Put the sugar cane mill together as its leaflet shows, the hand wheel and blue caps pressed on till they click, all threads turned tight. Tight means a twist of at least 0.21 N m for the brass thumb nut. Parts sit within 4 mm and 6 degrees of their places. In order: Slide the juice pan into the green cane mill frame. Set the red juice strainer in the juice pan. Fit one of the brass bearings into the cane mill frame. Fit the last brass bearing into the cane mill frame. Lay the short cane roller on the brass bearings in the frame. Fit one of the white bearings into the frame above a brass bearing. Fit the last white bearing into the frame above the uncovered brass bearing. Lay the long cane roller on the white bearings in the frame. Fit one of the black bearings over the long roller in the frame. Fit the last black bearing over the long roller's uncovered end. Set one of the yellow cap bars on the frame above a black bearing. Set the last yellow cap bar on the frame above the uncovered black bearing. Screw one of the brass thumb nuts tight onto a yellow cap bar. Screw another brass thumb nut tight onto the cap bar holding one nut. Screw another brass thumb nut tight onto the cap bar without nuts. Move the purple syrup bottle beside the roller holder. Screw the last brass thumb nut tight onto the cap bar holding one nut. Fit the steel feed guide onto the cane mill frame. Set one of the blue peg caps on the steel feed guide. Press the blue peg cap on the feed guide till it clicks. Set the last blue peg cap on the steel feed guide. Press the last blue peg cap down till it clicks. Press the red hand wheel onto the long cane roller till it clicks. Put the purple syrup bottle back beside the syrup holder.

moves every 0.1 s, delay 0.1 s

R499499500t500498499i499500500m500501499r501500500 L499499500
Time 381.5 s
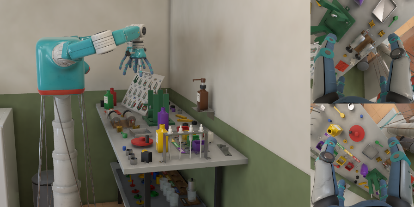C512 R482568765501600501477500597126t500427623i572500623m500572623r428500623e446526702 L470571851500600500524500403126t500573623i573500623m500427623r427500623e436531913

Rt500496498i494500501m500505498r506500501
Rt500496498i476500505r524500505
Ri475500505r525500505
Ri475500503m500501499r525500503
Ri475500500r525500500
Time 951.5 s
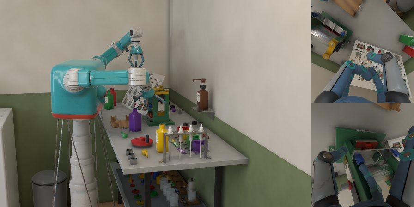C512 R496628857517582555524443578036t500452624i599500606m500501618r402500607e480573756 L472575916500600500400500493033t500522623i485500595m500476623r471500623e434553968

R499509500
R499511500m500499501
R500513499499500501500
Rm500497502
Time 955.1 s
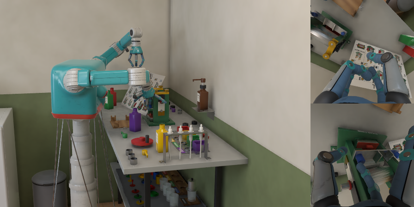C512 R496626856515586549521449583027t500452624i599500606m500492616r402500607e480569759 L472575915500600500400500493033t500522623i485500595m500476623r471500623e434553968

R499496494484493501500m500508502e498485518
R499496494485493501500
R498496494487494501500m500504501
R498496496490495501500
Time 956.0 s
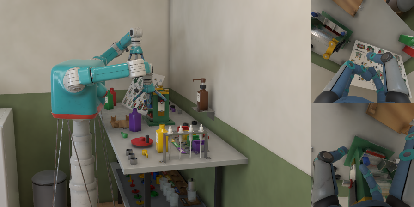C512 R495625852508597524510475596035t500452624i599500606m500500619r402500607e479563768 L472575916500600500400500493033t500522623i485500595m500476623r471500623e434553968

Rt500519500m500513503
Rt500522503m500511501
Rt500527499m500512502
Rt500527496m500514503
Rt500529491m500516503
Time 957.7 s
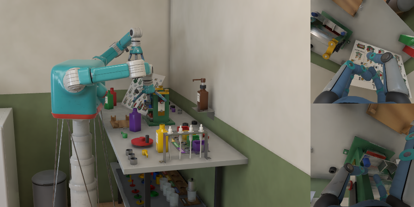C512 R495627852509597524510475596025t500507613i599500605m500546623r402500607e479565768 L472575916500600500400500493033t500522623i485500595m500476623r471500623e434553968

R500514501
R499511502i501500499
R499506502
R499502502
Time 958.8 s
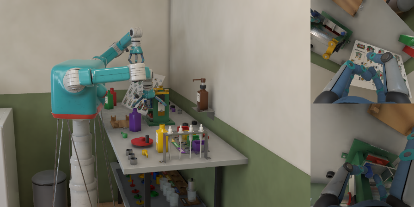C512 R495633853509597524510475596025t500505614i601500603m500544623r402500607e479568770 L472575916500600500400500493033t500522623i485500595m500476623r471500623e434553968

Rt500504498m500497501
Rt500504498m500496501
Rt500503499m500495501
Rt500502500m500495500
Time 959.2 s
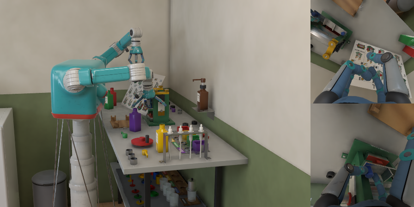C512 R495633853509597524510475596019t500507614i601500603m500540624r402500607e479568770 L472575916500600500400500493033t500522623i485500595m500476623r471500623e434553968

Rt500500501m500495500
Rt500498502m500494500
Rt500496502m500495500
Rt500495502m500495500
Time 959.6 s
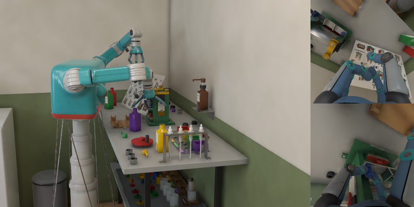C512 R495633853509597524510475596015t500505616i601500603m500533624r402500607e479568770 L472575916500600500400500493033t500522623i485500595m500476623r471500623e434553968

Rt500496500m500495499
Rt500499499m500495500
Rt500503498m500495500
R500497500t500504498
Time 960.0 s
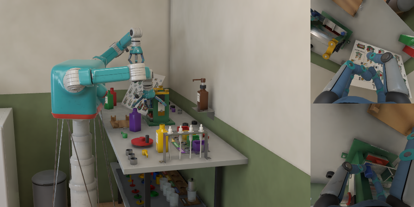C512 R495633853509597524510475596014t500503616i601500603m500531625r402500607e479568770 L472575916500600500400500493033t500522623i485500595m500476623r471500623e434553968

R500496500m500494499
R499495500t500503499
R499494500
Rt500504498
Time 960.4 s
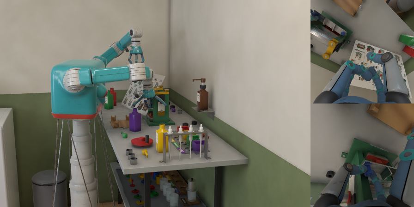C512 R495632853508597524510475596012t500504616i601500603m500530625r402500607e479568770 L472575916500600500400500493033t500522623i485500595m500476623r471500623e434553968

R499496500500500500500
Rt500505496
Rt500505495
Rt500506494m500505500
Rm500507501
Rt500506494m500507501
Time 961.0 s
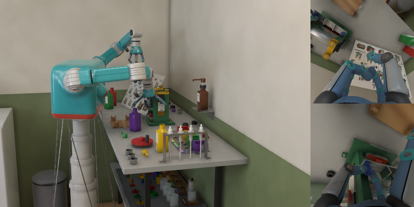C512 R495632853508597523511476596014t500506615i601500603m500533625r402500607e479568770 L472575916500600500400500493033t500522623i485500595m500476623r471500623e434553968

Rt500505495m500507501
Rt500504496m500506500
Rt500503498
Rt500502499m500504499
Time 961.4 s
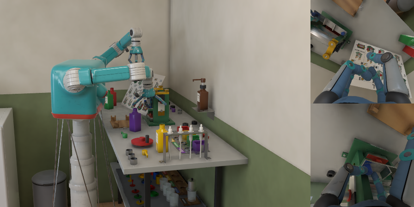C512 R495632853508597524511476596020t500506614i601500603m500540626r402500607e479568770 L472575916500600500400500493033t500522623i485500595m500476623r471500623e434553968

Rt500501501m500504500
Rt500501501m500504499
Rt500500501
hold
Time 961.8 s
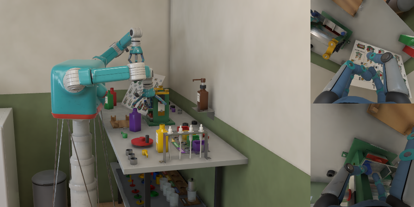C512 R495631853508597524510475596026t500505617i601500603m500544625r402500607e479567770 L472575916500600500400500493033t500522623i485500595m500476623r471500623e434553968

Rt500500499
R499500500m500501500
Ri497500503
R499498499
R499495498
R499488498
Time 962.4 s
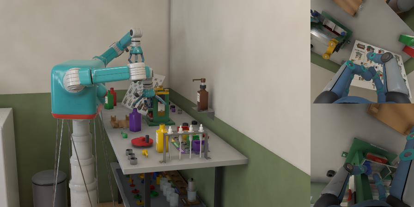C512 R495631853508597524510475596027t500505616i599500606m500545625r402500607e479567769 L472575916500600500400500493033t500522623i485500595m500476623r471500623e434553968

R499482498
R499481499m500501499
R499484500e498488499
R500490500e499492502
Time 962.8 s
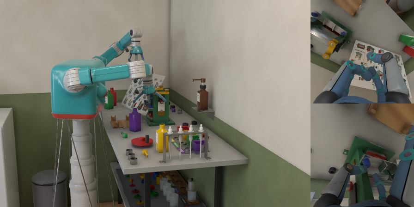C512 R495625852508597524510475596027t500505616i598500606m500545625r402500607e479563769 L472575916500600500400500493033t500522623i485500595m500476623r471500623e434553968

Rm500501499
hold
hold
R498499490499496499500t500489504i476500515m500496500r523500515
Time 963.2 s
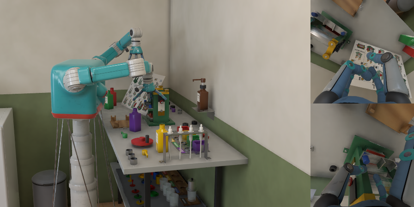C512 R495623852508597524510476596028t500505616i598500606m500546623r402500607e479562769 L472575916500600500400500493033t500522623i485500595m500476623r471500623e434553968

R497499478498491498500t500466508i462500517m500488500r537500517
R496499462496484497500
R495499449495478497500t500477503i477500505m500488499r523500505
R495498442494474497500t500491500i485500501m500494500r514500501e495496450
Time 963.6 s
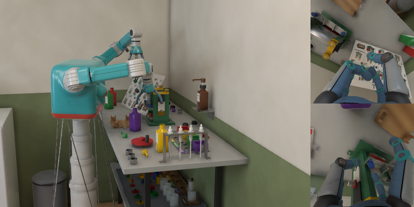C512 R494624840508597521492480598048t500476623i565500623m500537624r435500623e479562755 L472575916500600500400500493033t500522623i485500595m500476623r471500623e434553968

R495498439494473497500i487500500m500494500r512500500e491495450
R494499439494473497500i487500500m500496500r513500500e487496449
R493500438494473497500i488500500r512500500e483498448
R494504438494472498500i488500500r512500500e481502452
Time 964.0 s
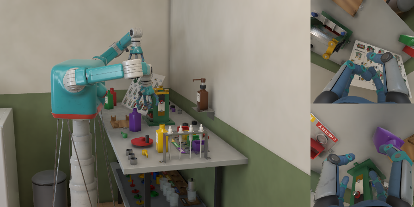C512 R492624814506599515454489588046t500471623i550500623m500530623r449500623e473560733 L472575916500600500400500493033t500522623i485500595m500476623r471500623e434553968

R495507439494472499500i488500500r512500500e478503454
R494512441495472499500i488500500r512500500e476505458
R494515442495472499500i488500500r512500500e474507460
R494516442495472500500t500504499i495500499m500493498r505500499e472505463
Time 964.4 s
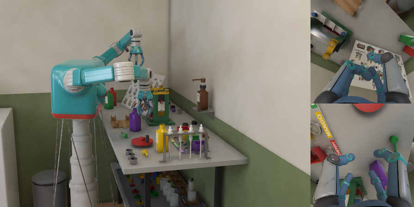C512 R490629784503600508419498558045t500471623i535500623m500530623r464500623e462562713 L472575916500600500400500493033t500522623i485500595m500476623r471500623e434553968

R495516442495473500500t500516494i480500493m500477491r520500493
R495516444495473500500t500501500i498500500m500499500r503500500
R495515447496475500500t500495501i499500501m500506502r502500501
R496511460497481501500
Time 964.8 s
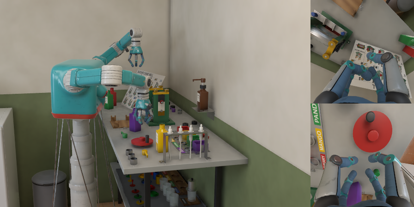C512 R488636762501600502404500527027t500478621i525500621m500519620r474500621e449564699 L472575916500600500400500493033t500522623i485500595m500476623r471500623e434553968

R497507474498487501500
R499503488499493500500
hold
R499498500
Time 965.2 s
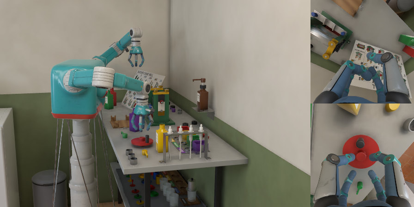C512 R487639752500600500401500511044t500471623i529500623m500529623r471500623e445565696 L472575916500600500400500493033t500522623i485500595m500476623r471500623e434553968

hold
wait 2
R500503501
R500508503
R500513504
